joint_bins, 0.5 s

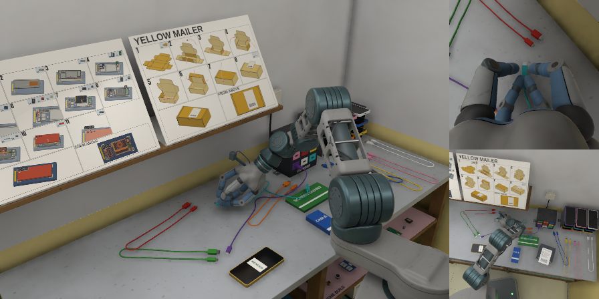R joints 11 38 52 94 -48 22 72, 675 -183 36, 54 43 -72, 4 -87 -49, 16, tips 0 -27 157, 26 0 157, 0 9 157, -8 0 157. Torso joints 578. Base. Camera 37 814 854, 48 -74 -47, -85 -53 -1

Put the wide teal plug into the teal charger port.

125 138 103 163 128 144 96 3 128 128 128 128 128 128 128 128 128 128 128 128 128 128 128 128
